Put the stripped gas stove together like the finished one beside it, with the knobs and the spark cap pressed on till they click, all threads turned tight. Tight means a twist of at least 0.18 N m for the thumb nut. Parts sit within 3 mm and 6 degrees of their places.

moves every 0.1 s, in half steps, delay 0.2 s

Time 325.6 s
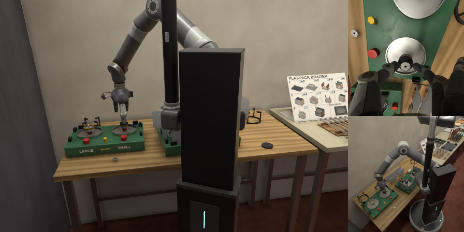C521 R427629579500600500464500593036t500470676i530624658m500529678r470623659e487491542

R500498500500396500500i500502498
R500500500500396500500r500503497
R500500500500396500500
R502500499500396500500i500503497
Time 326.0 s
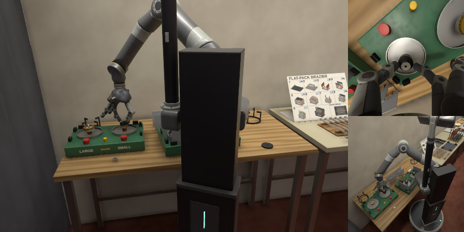C521 R427629579500600501404500529036t500470676i530623659m500529678r470625657e493493550

R502500499500396500500
R500500500500396500500
R500500500499396498500
R500500500499396498500
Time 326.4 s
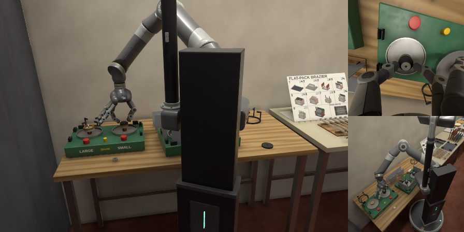C521 R427629579500600501408500460036t500470676i530623659m500529678r470625657e497494555

R500500500500396500500
R502500499500396500500
R502500499500396500500
R500500500498398501500
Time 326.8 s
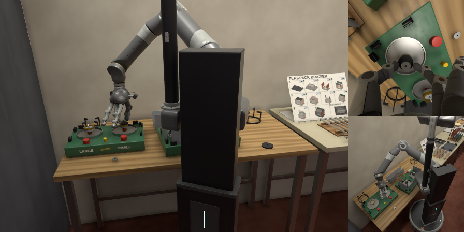C521 R427629579500600500465500406036t500470676i530622659m500529678r470625657e501497561

R502500499498400501500
R500500500500402500500
R502500499500404500500
R500500500500436500500e515514518
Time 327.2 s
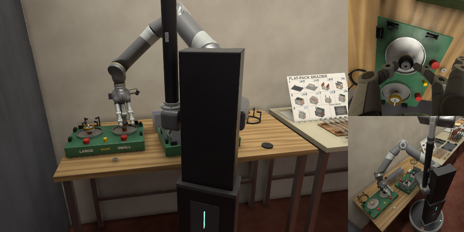C521 R427629579500600500541500409036t500470676i530622659m500529678r470625657e505501566

R500500500500476500500
hold
hold
R500498500
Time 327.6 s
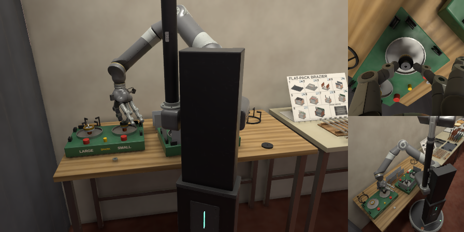C521 R427629579500600500573499432036t500470676i530622659m500529678r470625657e507503569

hold
hold
R500498500
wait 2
Rt500504500i500502498m500497500
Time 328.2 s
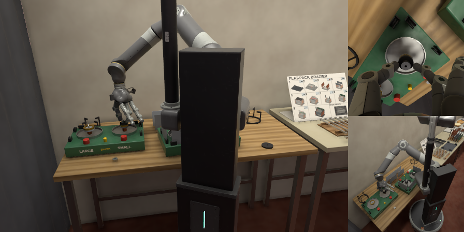C521 R427629579500600500573499431036t500470676i530622659m500529678r470625657e507503569

Rm500496500
Rt500504500
Rt500504500m500496500
Rt500504500m500496500
Rt500504500
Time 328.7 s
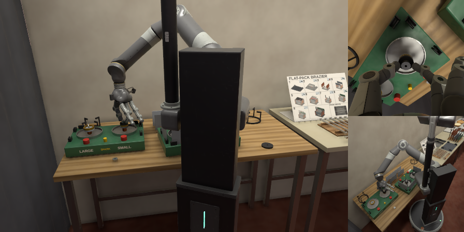C521 R427629579500600500573499431029t500473675i530621660m500525678r470625657e507503569

Rt500504500m500496500
Rt500499500m500496500
Rt500503499m500495499
Rt500512496i500500499m500482493r500494505
Rt500522491i500496503m500470486r500493506
Rt500524490i500493505m500466483r500493506
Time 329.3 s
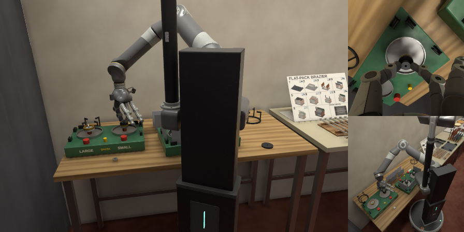C521 R427629579500600500573499431020t500477676i530621661m500520678r470624658e507503569

Rt500524490i500494505m500466483r500492506
R502502499i500496503r500492506
R502504499500506500500i500498501r500492506
R502504499500542500500i500498501r500492505
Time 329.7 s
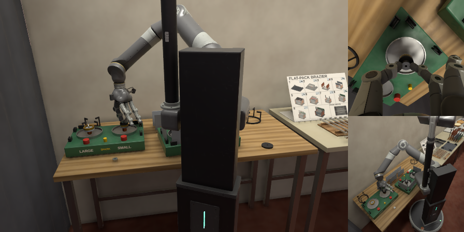C521 R427629579500600500573500431018t500479675i530610669m500519677r470615664e507503569

R502504499500580500500i500498501r500492505
R501504497500598500500i500496503r500492505
R501502497500602500500i500495503r500492505
R501502497500604500500
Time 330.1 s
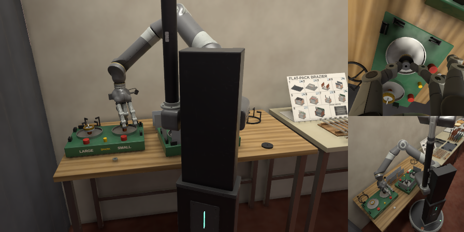C521 R427629579500600500540500408018t500479675i530608670m500519677r470606671e506502567

R499504498499602498500i500500499
R499502498499602498500i500499500r500499500
R499502498500602500500i500497501
R499504498500602500500i500494503r500499500
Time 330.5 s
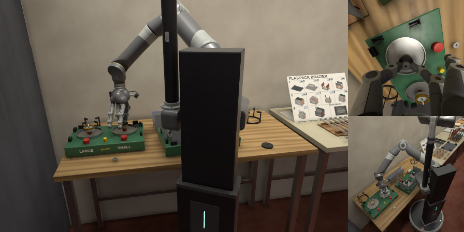C521 R427629579500600500464500407018t500479675i530604672m500519677r470599675e503499563

R500502500500602500500i500494503r500497501
R500502500500602500500i500495502
R499502498500600500500i500496502r500497501
R498502501500600500500
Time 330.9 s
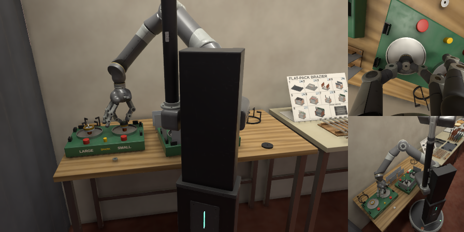C521 R427629579500600500409500459018t500479675i530598675m500519677r470597675e499496558

R498502501500602500500
R500502500500602500500
R500502500500602500500
R498502501500602500500
